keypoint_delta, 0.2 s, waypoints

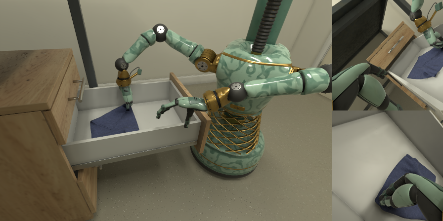R -161 470 685, -12 89 44, 24 46 -86, 0, tips 12 36 105, 18 40 105, 4 45 106. L 37 337 413, -45 89 -1, 89 45 2, 81, tips 13 10 103, 18 -89 104, 3 -89 105. Camera 820, 3 59 81, 100 -4 0

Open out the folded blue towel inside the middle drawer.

R500500500t501495499i500508501m500507499 L500500500
